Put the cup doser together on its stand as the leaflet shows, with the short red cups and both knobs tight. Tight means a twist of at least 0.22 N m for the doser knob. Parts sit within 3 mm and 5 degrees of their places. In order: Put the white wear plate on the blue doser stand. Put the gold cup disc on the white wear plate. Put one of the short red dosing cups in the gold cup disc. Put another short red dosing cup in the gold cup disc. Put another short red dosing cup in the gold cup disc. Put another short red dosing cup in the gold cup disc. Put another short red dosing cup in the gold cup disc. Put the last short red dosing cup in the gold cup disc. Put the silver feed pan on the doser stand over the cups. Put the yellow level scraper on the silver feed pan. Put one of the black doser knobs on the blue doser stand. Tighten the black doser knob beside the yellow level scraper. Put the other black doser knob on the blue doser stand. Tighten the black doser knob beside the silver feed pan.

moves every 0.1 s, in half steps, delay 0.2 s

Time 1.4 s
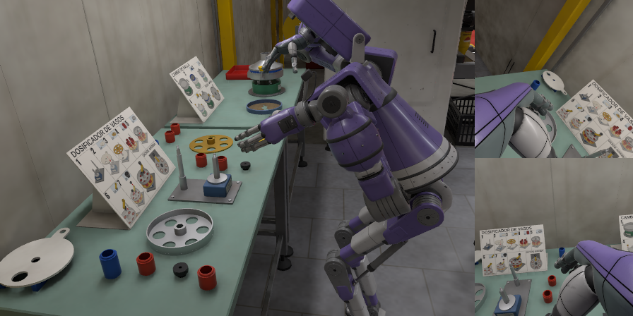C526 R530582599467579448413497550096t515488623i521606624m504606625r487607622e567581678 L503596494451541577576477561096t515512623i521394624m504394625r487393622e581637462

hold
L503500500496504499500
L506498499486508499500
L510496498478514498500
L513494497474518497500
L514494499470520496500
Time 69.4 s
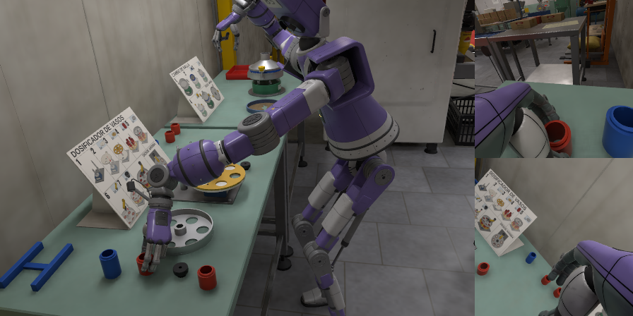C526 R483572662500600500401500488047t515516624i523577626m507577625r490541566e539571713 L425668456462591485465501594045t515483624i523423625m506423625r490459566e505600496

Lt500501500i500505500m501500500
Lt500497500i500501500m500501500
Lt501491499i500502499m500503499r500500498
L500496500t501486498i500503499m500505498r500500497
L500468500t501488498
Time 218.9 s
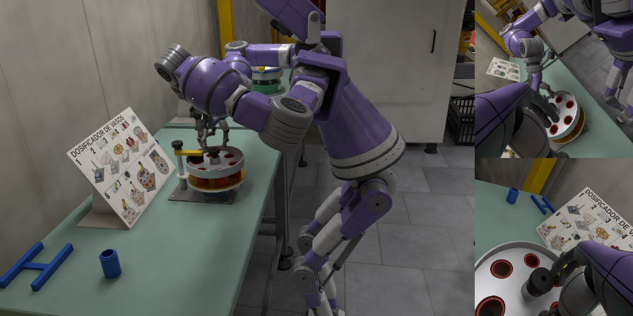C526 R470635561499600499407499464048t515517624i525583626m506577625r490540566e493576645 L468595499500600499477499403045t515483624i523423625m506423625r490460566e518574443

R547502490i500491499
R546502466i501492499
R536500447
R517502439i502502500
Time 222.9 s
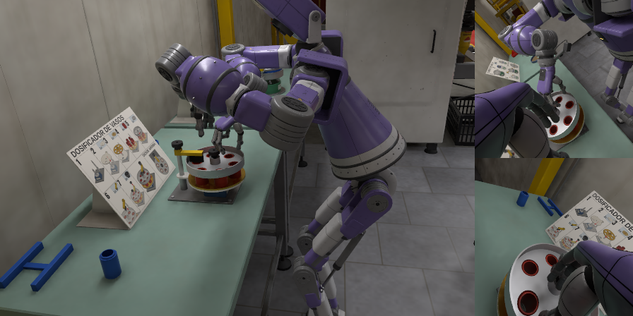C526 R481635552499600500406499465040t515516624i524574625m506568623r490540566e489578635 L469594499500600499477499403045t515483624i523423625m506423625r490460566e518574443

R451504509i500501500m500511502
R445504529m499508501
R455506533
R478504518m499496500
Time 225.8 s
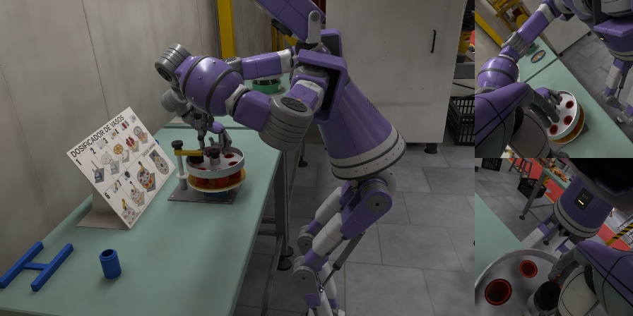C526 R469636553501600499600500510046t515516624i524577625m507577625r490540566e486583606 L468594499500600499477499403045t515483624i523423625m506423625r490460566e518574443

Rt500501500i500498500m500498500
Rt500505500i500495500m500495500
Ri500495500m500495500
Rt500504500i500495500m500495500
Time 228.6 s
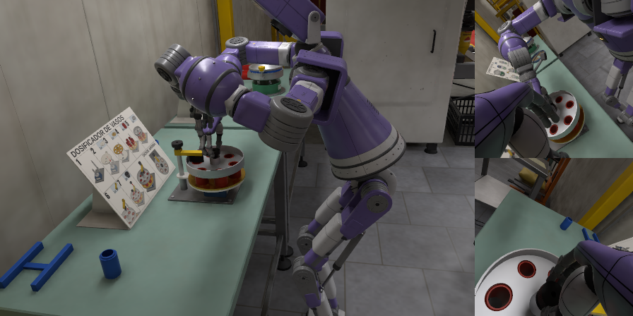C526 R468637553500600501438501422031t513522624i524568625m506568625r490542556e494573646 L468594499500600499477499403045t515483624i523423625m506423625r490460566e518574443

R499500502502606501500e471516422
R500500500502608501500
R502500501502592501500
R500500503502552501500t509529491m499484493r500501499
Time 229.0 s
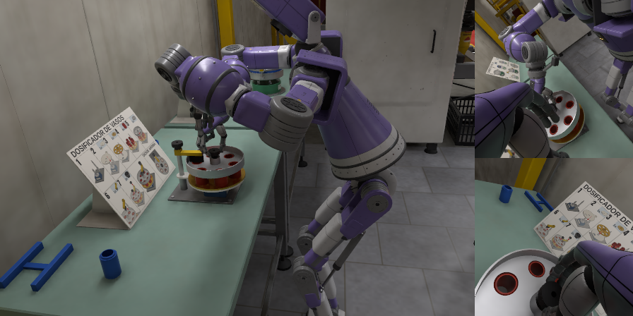C526 R468637553500600499401500483031t511522624i524567625m506568625r490542556e489578636 L468594499500600499477499403045t515483624i523423625m506423625r490460566e518574443

hold
Rt513528492m499482493
hold
R502500504503510500500t514529491e498494490
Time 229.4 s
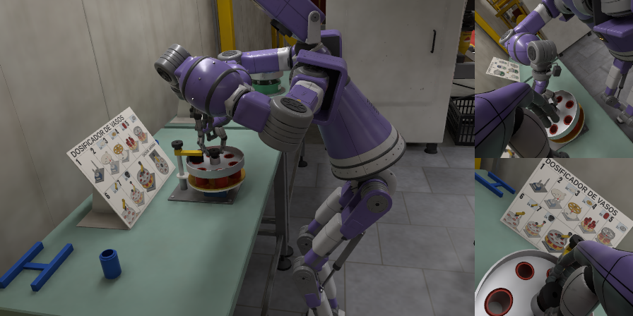C526 R468637553499600499401500515030t509523624i524566625m506569625r490543555e487581625 L468595499500600499477499403045t515483624i523423625m506423625r490460566e518574443

R502500504501532498500
R502500504501542498500
R502500504503530500500
hold
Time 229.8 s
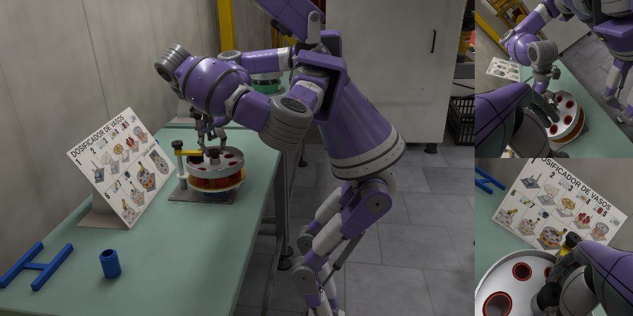C526 R468637553500600499404500528030t511523624i525566625m507569625r490543555e486581623 L468595499500600499477499403045t515483624i523423625m506423625r490460566e518574443

Rt514529491
R502500504500502500500
hold
Rt509518496i498491497m499489496
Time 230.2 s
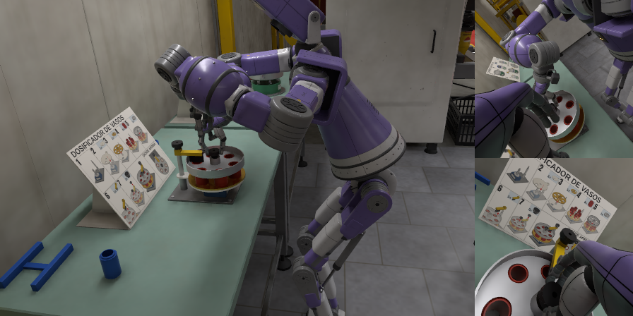C526 R468637553499600500406499535030t511523624i525566625m507569625r490543555e486582619 L468595499500600499477499403045t515483624i523423625m506423625r490460566e518574443

R502498504t501503500i499499500m500498500
Rt500499500i500501500m500501500
R502496501t500499500i500501500m500502500
Rt500499500i500501500m500502500
Rt500498500i499502500m500502500
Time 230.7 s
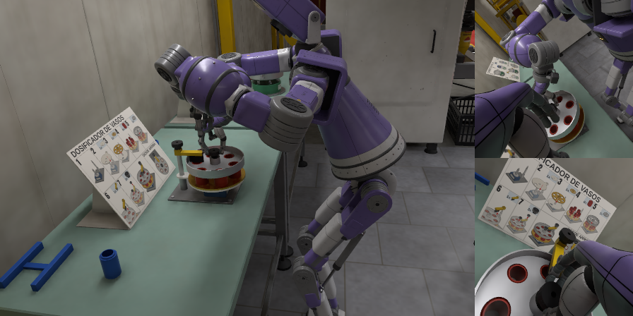C526 R468636554499600500407500536034t511521624i526568625m506570626r490543555e486582620 L468595499500600499477499403045t515483624i523423625m506423625r490460566e518574443

Rt501494500i499508500m500506500r500499503
Rt503496500i499509499r500497506
Ri499507499r500498507
Ri499502500r500498506
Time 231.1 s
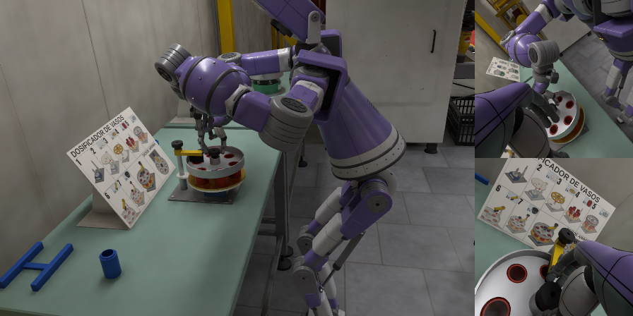C526 R468636554500600500407500536039t511519624i525571626m506573626r490543556e486582619 L468594499500600499477499403045t515483624i523423625m506423625r490460566e518574443

Rt502506500i499496500m500494499r500500505
hold
Ri500496500r500500502
Rt500504500i500496500m500495500
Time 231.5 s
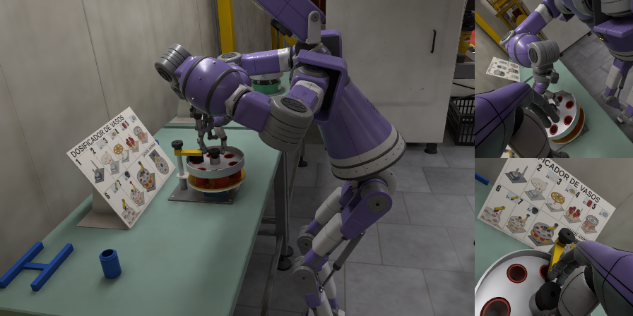C526 R468636554499600500407500536041t514519624i524576625m506574625r490540565e486582619 L468594499500600499477499403045t515483624i523423625m506423625r490460566e518574443

Rt500499500
Ri500496500m500501500
Ri500496500m500501500
hold
Rt501509499m500495499r500500499
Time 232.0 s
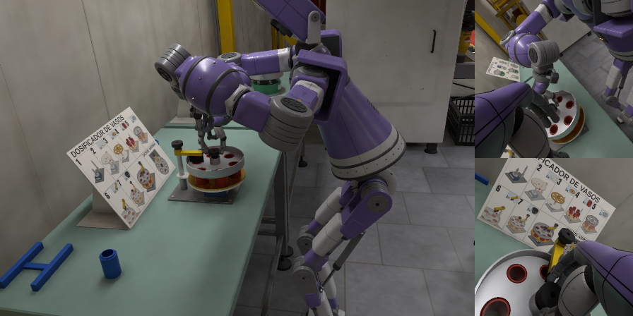C526 R468636554499600500407499536036t515520624i524570625m506571625r490540566e486582619 L468594499500600499477499403045t515483624i523423625m506423625r490460566e518574443

Rt502519496i499493498m500490497r500500497
R502500501500518500500t501517496
R499502502500560500500t501519496i499491498m499491497r500500497e498512452
R499502502500580500500t502522494i498489497m499489496r500500497e498500436
R499500502500554500500t506525493i498488497m499488496
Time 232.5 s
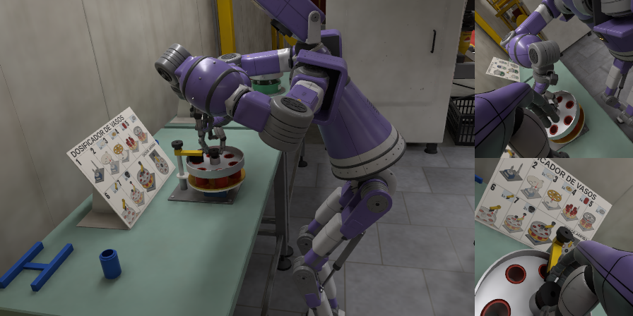C526 R468636554499600500411500545032t514523624i524569625m507569625r490540563e486583618 L469594499500600499477499403045t515483624i523423625m506423625r490460566e518574443

Rt511528491i498488496m499485494r500500497
Rt514531489i497487496m499483493r500500497e500494497
Rt515532489
Rt516532489r500501498
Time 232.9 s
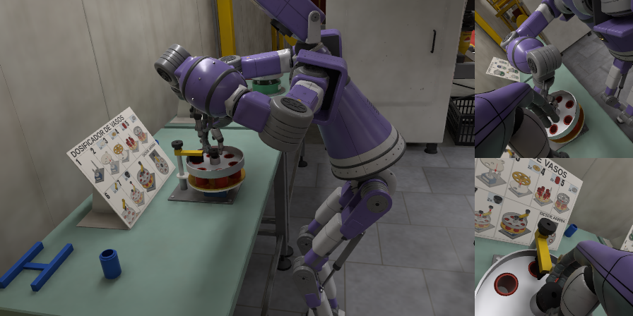C526 R468636553500600500429500570030t507524623i525567624m507570625r490540560e486583610 L468595499500600499477499403045t515483624i523423625m506423625r490460566e518574443

R500500503500510500500r500501498e499494494
R500502503500532500500t517532489e499480479
R500502503501542498500e500476472
R500500503501530498500t518532489r500501499
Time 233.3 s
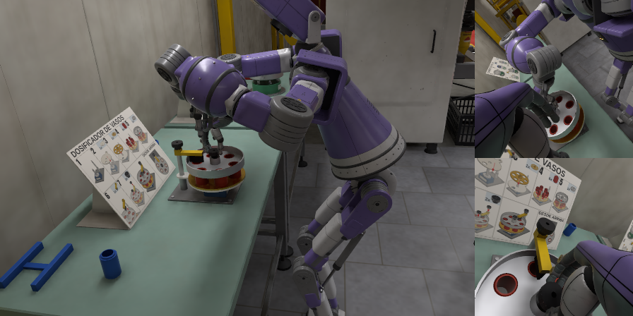C526 R468636553499600499432500573030t507524623i524567625m507570625r490541557e486581610 L468595499500600499477499403045t515483624i523423625m506423625r490460566e518574443

hold
Rt520533488r500502499
hold
Rt508521495i498492498m499490497
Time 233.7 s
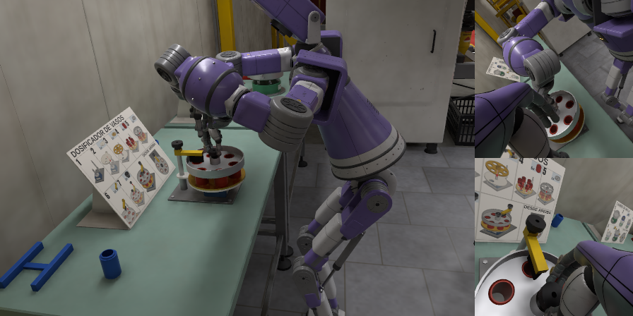C526 R468636553500600500445500583030t510523624i524567625m507570625r490542556e486578606 L468595499500600499477499403045t515483624i523423625m506423625r490460566e518574443

Rt497504500i500499500m500498500r500499500
R502498504t494499499i500501500m500501500
R503498503t496499499i500502500m500501500
R503498503t497499499i500502500m500502500
Rt498499500i500503500m500503500
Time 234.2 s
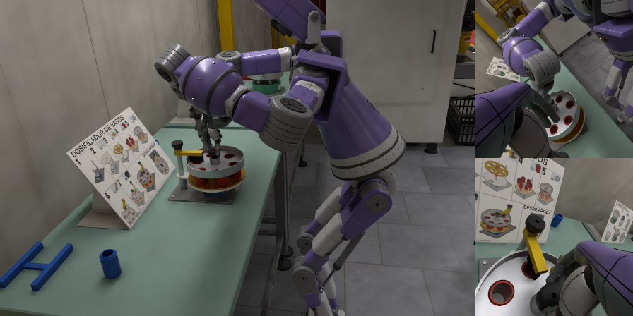C526 R468636554500600500445500584033t512521624i525568625m507571625r490542556e486578606 L468595499500600499477499403045t515483624i523423625m506423625r490460566e518574443

Rt501494500i500507500m500506500r500499503
Rt504495500i499508500m499504500r500499505
Rt505497501i499505501r500499505
R498488499t504500501r500499506e500484500
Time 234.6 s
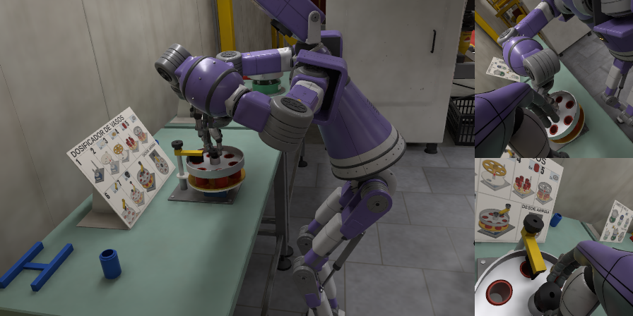C526 R468636554500600500446500584040t509518624i525572625m507574625r490542556e486578606 L468594499500600499477499403045t515483624i523423625m506423625r490460566e518574443

R500460500t502501500r500499505e501458498
R502432501499496502500i500499500r500500504e502438510
R502410504496490502500t501501500e507414519
R506408518492482501500r500500501e515394541
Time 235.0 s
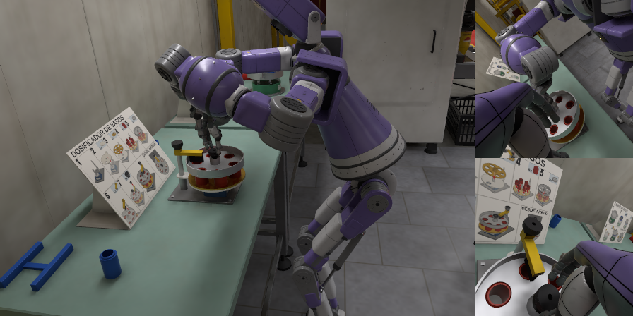C526 R468632554500600500446500584046t514516624i524577626m506577625r490540564e486574606 L468594499500600499477499403045t515483624i523423625m506423625r490460566e518574443

R516418544489474501500e524396577
R524440572486468501500e529428615
R528452588485464503500
R530462592485464503500
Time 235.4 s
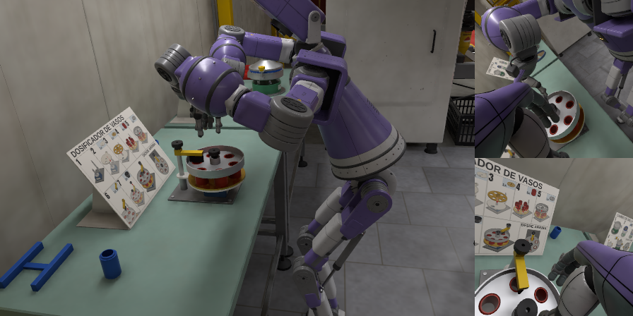C526 R469615558498600495436503577045t515517624i524577626m506577625r490540566e489555614 L468594499500600500477499403045t515483624i523423625m506423625r490460566e518574443

R533464592486466501500
R533464592486466501500
R532464594485466503500
R530466595485466503500e616528642
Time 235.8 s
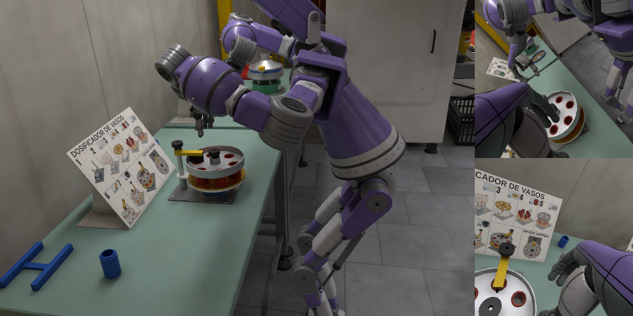C526 R476606576499599483419509557045t515517624i524577626m506577625r490540566e498550644 L468594499500600500477499403045t515483624i523423625m506423625r490460566e518574443

R530466592486466501500
R530464592486466501500
R529466594485464503500
R530464595485464503500
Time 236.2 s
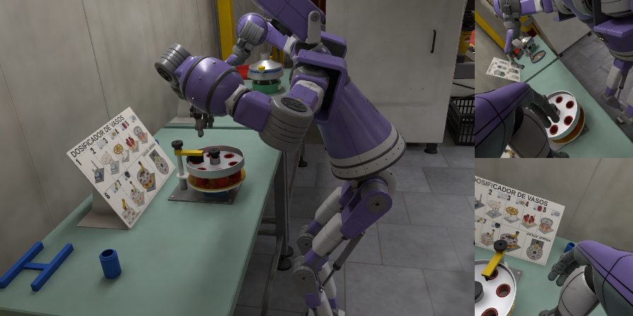C526 R483598595502596472407512534045t515517624i524577626m506577625r490540566e521556673 L468594499500600500477499403045t515483624i523423625m506423625r490460566e518574443

R532464596485464503500
R530464595485464503500
R529466594485464503500
R528466591486464504500
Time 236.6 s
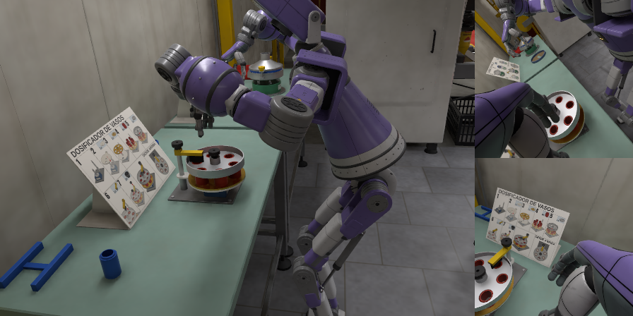C526 R489591614508593463401512508045t515517624i524577626m506577625r490540566e552567688 L469594499500600500477499403045t515483624i523423625m506423625r490460566e518574443

R530464592486464504500
R530466592486464501500
R528466591486464501500
R528468588486466501500
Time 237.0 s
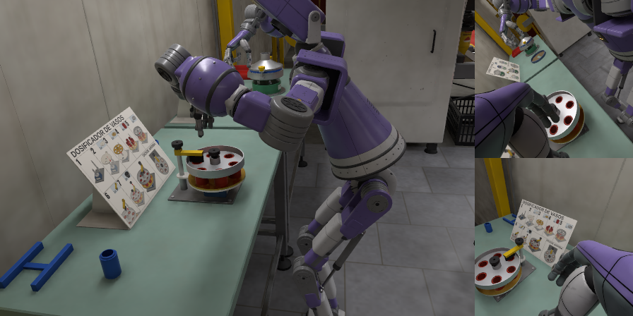C526 R496583633516588456402508482045t515517624i524577626m506577625r490540566e572572689 L468594499500600499477499403045t515483624i523423625m506423625r490460566e518574443

R526470581487468503500
R524474572490470502500
R518480557492476501500
R512486539494482501500
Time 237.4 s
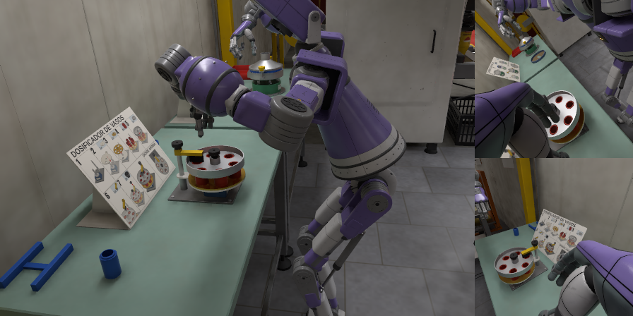C526 R502576651524584451409502459045t515517624i524577626m506577625r490540566e575573689 L468594499500600499477499403045t515483624i523423625m506423625r490460566e518574443

R505494519498490499500
hold
hold
hold
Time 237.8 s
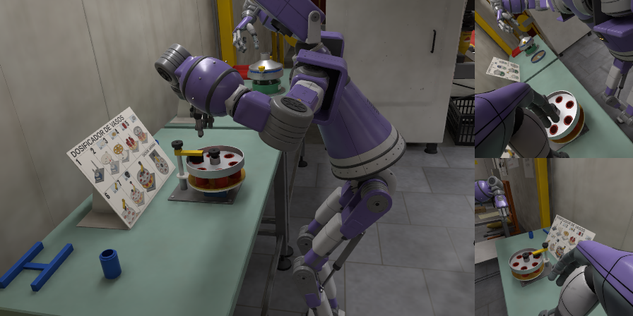C526 R506572660530582451415499447045t515517624i524577626m506577625r490540566e573573689 L468594499500600499477499403045t515483624i523423625m506423625r490460566e518574443

hold
hold
hold
hold
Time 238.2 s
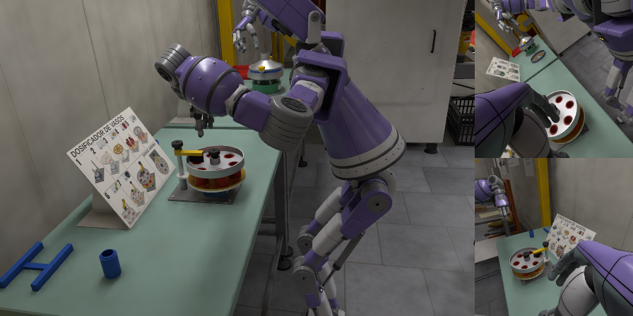C526 R505573660530582451415500447045t515517624i524577626m506577625r490540566e572573689 L468594499500600499477499403045t515483624i523423625m506423625r490460566e518574443

hold
hold
hold
hold
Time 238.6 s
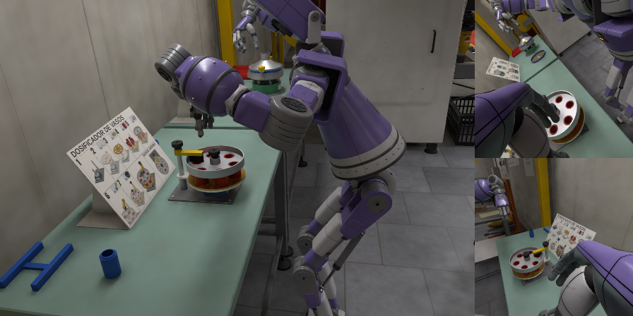C526 R505573660530582451415500447045t515517624i524577626m506577625r490540566e572573689 L468594499500600499477499403045t515483624i523423625m506423625r490460566e518574443

hold
hold
hold
hold
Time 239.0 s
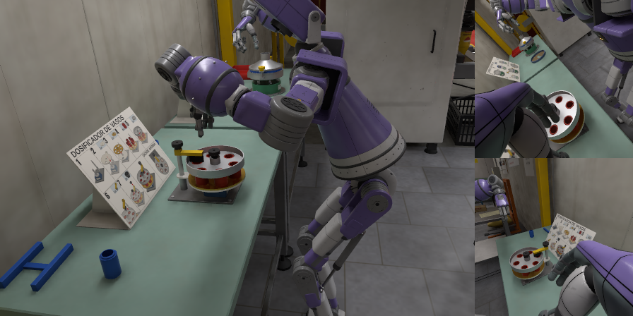C526 R505573660530582451415500447045t515517624i524577626m506577625r490540566e572573689 L468594499500600499477499403045t515483624i523423625m506423625r490460566e518574443

done
